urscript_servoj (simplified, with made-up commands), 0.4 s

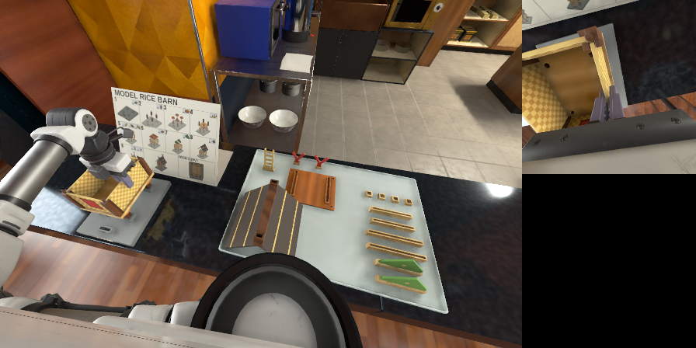R joints -103 94 90 92 86 89 16, 542 462 146, 0 0 -100, -9 -100 0, 4. Torso joints 665. Base. Head 8 52. Camera 244 10 649, 61 9 -79, 14 -99 0
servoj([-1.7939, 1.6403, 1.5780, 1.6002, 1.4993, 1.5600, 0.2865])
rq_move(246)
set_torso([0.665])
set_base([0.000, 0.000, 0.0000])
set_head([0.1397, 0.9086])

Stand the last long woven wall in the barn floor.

servoj([-1.7944, 1.6394, 1.5786, 1.6006, 1.4994, 1.5593, 0.2866])
rq_move(199)
